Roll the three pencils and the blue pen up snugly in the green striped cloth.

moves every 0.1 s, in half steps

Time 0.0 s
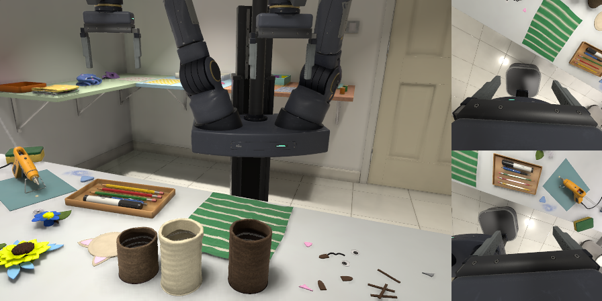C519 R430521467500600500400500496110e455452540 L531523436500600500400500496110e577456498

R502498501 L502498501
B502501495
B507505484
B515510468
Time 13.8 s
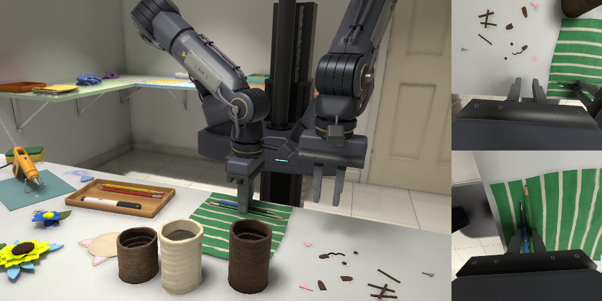C519 R512594416500600500460500409022e461491455 L548575390500600500408500538024e582462436

R500494500
R500486500
R500472503
R499464504500500500510
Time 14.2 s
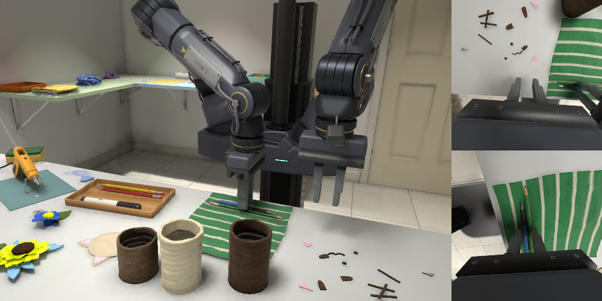C519 R512590416500600500459500409022e461489456 L548575390500600500408500538024e582462436

R492468504
R482478507
R459486512500498500500
R436492520500496500500
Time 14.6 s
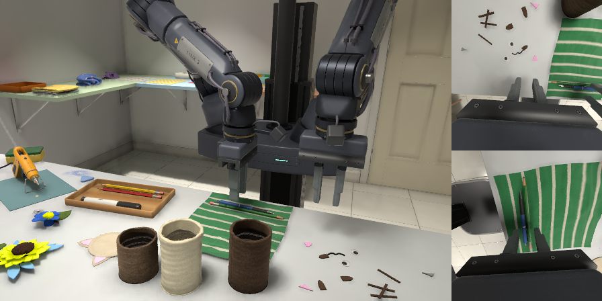C519 R506585417500600500461500408032e457486461 L549575390500600500408500538024e582462436

R412492525500494500500e438490547
R400492531500494500500e433490558
R395492532500494500500
R392490532500494500500
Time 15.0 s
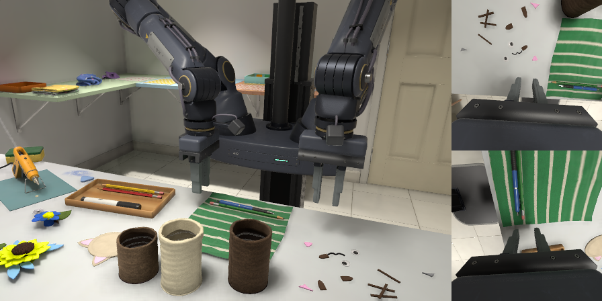C519 R484584423500600500465500406032e444483473 L548575390500600500408500538024e582462436

R392490532500494500500
R389490533502494501500
R392490532502492501500
R393490531500494500500e463498564
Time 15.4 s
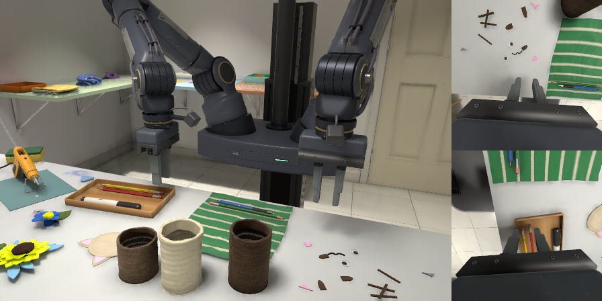C519 R464582429500600500469500405032e435480488 L548575390500600500408500538024e582462436

R403492528499494502500e467500558
R415492525499494502500
R440494518
R463496513
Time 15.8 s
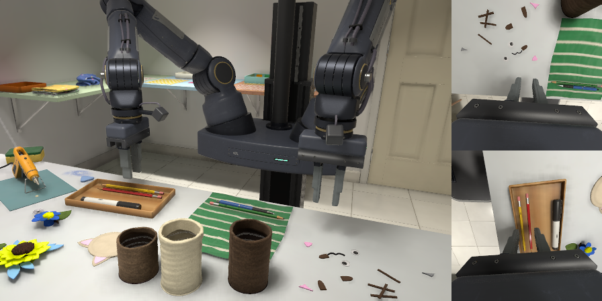C519 R445581435500600500473500404032e429480499 L548575390500600500408500538024e582462436

R482496507
hold
hold
hold
hold
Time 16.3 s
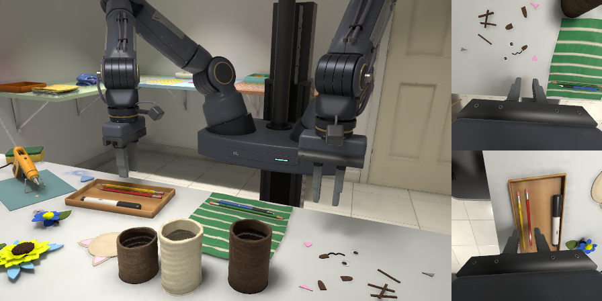C519 R443580435500600500472500404032e429479500 L548575390500600500408500538024e582462436

R502504501500498500490
R500508500
R498518499
R498526496502502501500
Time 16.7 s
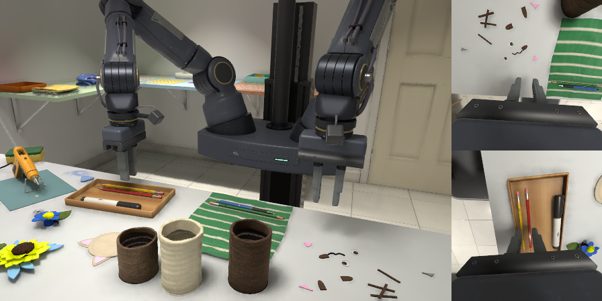C519 R443584435500600500473500404022e428481499 L548575390500600500408500538024e582462436

R498530496
R498528496
R498524499
R500522500
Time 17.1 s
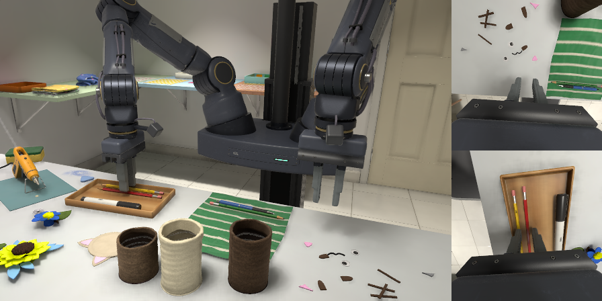C519 R442590434500600501472501404022e427484495 L548575390500600500408500538024e582462436

R502514501
R502508501
R500504500
R498502496
